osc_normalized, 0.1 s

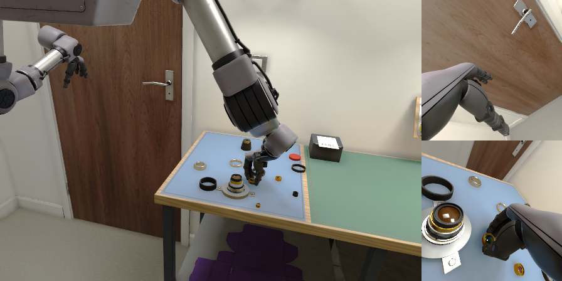R 311 -418 15, 0 0 -100, 77 64 0, 25, tips 15 24 124, 22 64 126, 5 64 126, -11 40 64, -27 38 57. L 419 353 271, 17 30 -94, -98 -2 -18, 96, tips 15 12 123, 26 -105 124, 5 -106 125, -16 -106 122, -40 -102 103. Base. Camera -592 -474 544, 89 21 -40, 25 -97 5

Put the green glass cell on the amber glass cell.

[-0.001, -0.001, 0.032, 0.000, 0.000, 0.000, 0.78, 0.000, 0.000, 0.000, 0.000, 0.000, 0.000, 0.000, 0.000, 0.000, 0.000, 0.000, -0.007, 0.000, 0.000, 0.000, 0.000, 0.000, 0.000, 0.000, 0.000, 0.000, -1.00, 0.000, 0.000, 0.000, 0.000, 0.000, 0.000, 0.000, 0.000, 0.000, 0.000, 0.000, 0.000, 0.000, 0.000, 0.000, 0.000, 0.000, 0.000]
